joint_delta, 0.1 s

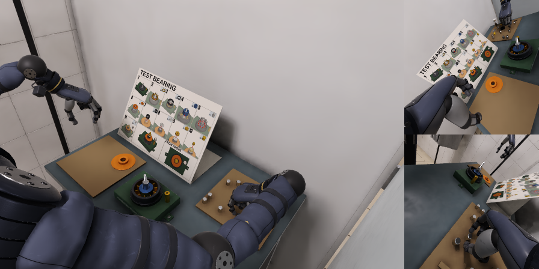R joints 39 37 -18 50 76 -95 -102, 538 -393 862, 0 0 -100, 0 100 0, 12, tips 15 28 125, 15 66 125, 6 44 75, -10 40 67, -21 39 60. L joints 32 51 -32 120 59 -74 7, 484 195 1014, 0 0 -100, -77 63 0, 47, tips 15 -16 125, 24 -78 126, 7 -78 125, -10 -40 66, -21 -39 59. Torso joints 781. Base. Camera 20 -510 1568, 70 37 -62, 51 -86 6

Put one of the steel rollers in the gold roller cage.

R500500500501500500501493t500505500i500496500m500500500r500500500l501500500 L500500500500500500500501t500500500i500501500m500500500r500500500l500500500 B500500500
